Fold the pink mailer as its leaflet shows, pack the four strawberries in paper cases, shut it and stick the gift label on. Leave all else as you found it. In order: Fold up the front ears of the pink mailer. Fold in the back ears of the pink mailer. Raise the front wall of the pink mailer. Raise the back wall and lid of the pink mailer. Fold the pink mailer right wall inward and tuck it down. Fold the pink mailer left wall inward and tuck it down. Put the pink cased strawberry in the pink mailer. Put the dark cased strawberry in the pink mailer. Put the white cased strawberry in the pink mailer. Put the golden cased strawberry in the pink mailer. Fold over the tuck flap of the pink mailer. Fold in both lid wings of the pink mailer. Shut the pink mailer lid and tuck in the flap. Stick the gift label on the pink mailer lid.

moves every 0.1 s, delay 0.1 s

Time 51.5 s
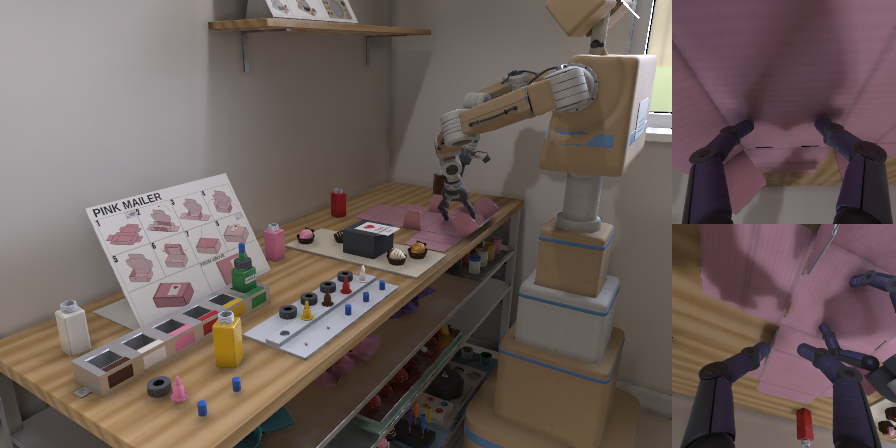C519 R604623716479597511470504405030t500476646i500523646e660536733 L606646691523591535415501553070t500544646i500457647e587556618

R476513518499518503500
R480515514499514503500
R485517510499509503500
R490520507500505502500
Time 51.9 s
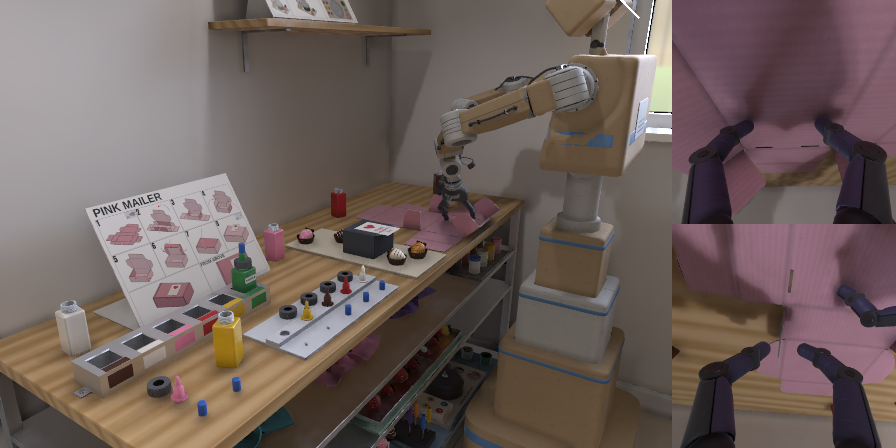C519 R595629722479597513449500414030t500476646i500523646e657541725 L606646691523591535415501553070t500544646i500457647e587556618

R494520505
R498513503 Lt500501500
hold
R501499500 Li500499501
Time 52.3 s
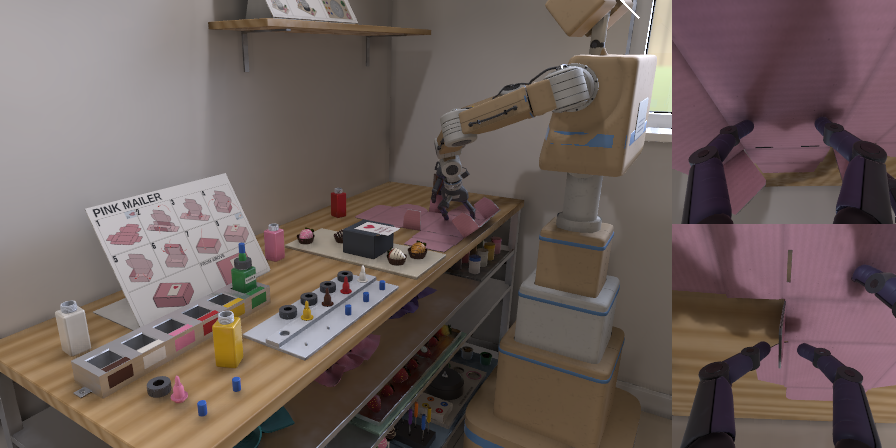C519 R592636724478597514447500415030t500476646i500523646e656545721 L606646691523591535415501553070t500544646i500457647e587556618

hold
hold
hold
hold
R503499500
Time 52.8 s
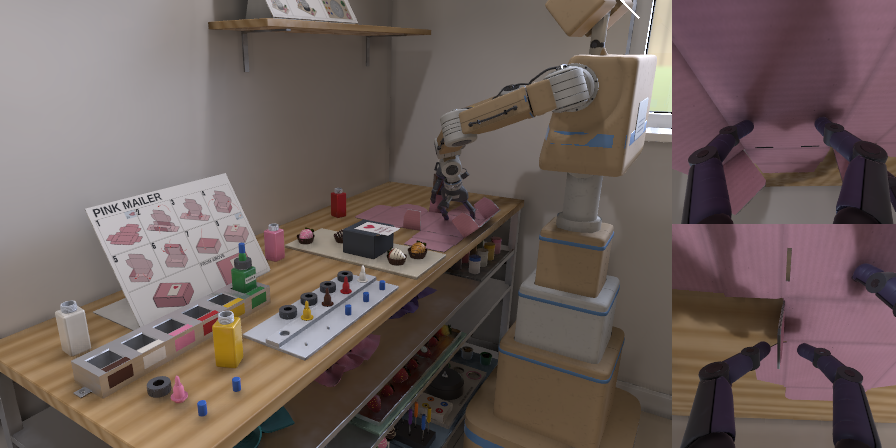C519 R592636724478597514447500415030t500476646i500523646e656545720 L606646691523591535415501553070t500544646i500457646e587556618

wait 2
Lt500501501
hold
Li500499501
R502499501500499500500t500504500i500496500
R502499502
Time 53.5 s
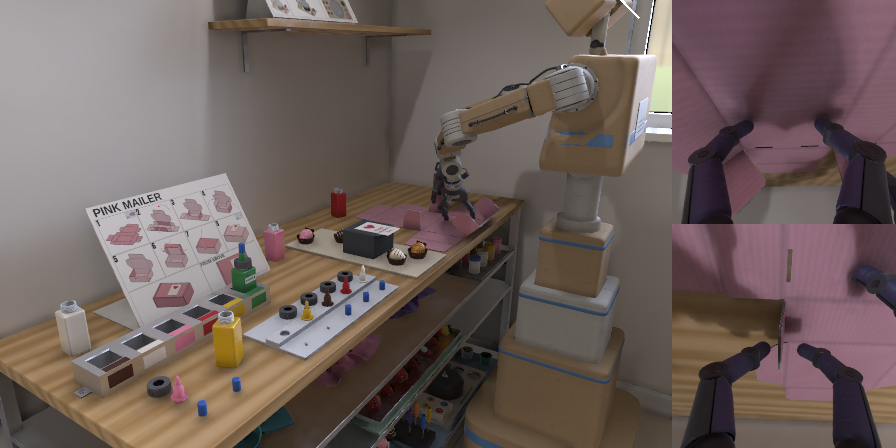C519 R592636724478597514447500415030t500477646i500523646e656545721 L606646691523591536415500553070t500543646i500457646e587556618

R502499503500499500500t500504500i500495500
Rt500504500i500495500
Rt500504500i500495500 Lt500502500
Rt500504500i500495500
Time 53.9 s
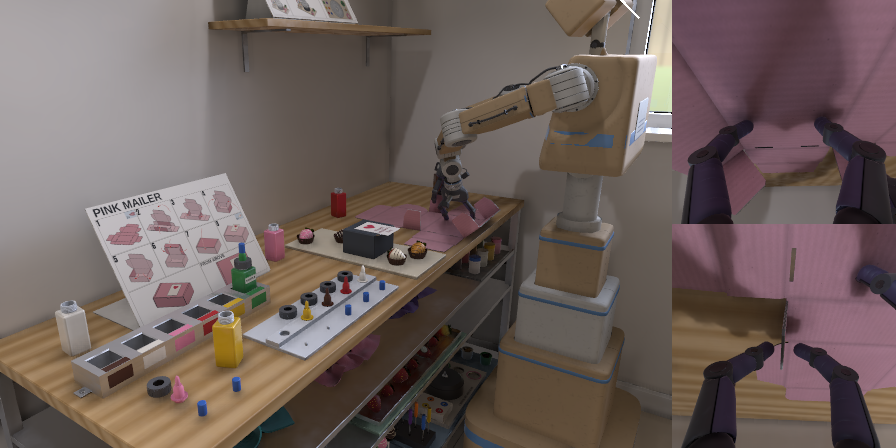C519 R592636725478597514448500415018t500482646i500517646e656545721 L606646691523591536415500553070t500543646i500457646e587556618

Rt500504500i500495500
Rt500504500i500495500
Rt500504500i500495500
Rt500504500i500495500
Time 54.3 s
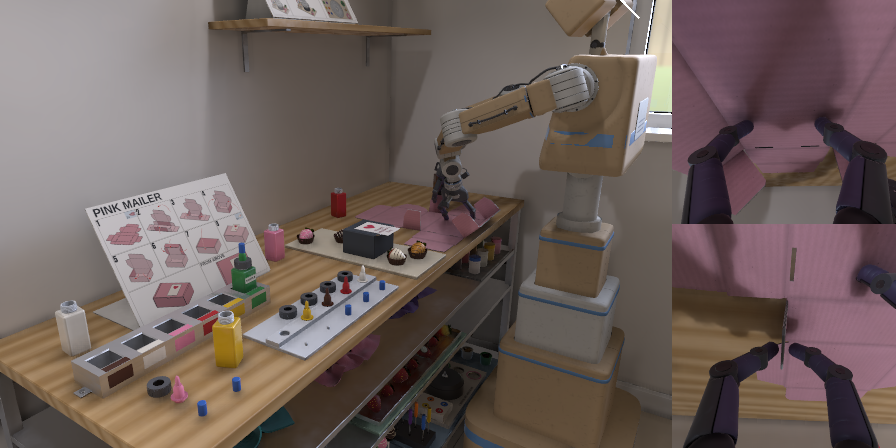C519 R592636725478597514448500415008t500487646i500512647e656545721 L606646691523591536415500553070t500543646i500457646e587556618

Rt500504500i500495500
Rt500504500i500495500
Rt500500501i500498500 Lt500502501
R505496497t500507497i500488494
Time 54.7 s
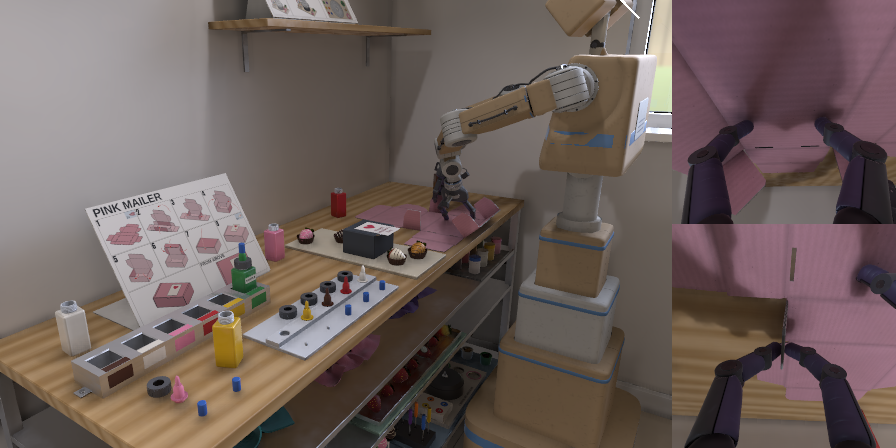C519 R592636725478597514448500415000t500491646i500508647e656545721 L606646691523591536415500553070t500543646i500457646e587556618

R510492492t500515492i500477487 Li500499502
R515490489t500521488i500471481
R519490488i500472482e506491518
R521492488t500520489i500472482
